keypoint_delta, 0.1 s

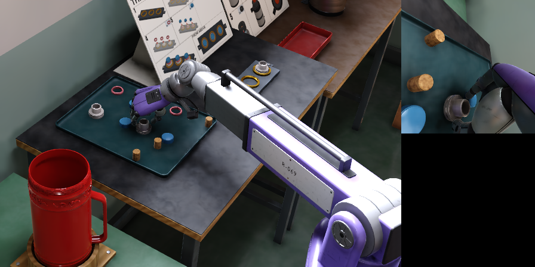R -41 1164 1422, -9 91 40, -96 3 -29, 20, tips 15 20 122, 15 75 123, 6 36 86, -9 31 78, -18 33 70. Base. Camera 1200, 6 64 76, 100 -10 0

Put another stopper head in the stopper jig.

R500501500495501499504500502t500504500i500496500m500500500r500500500l500500500 B500500500
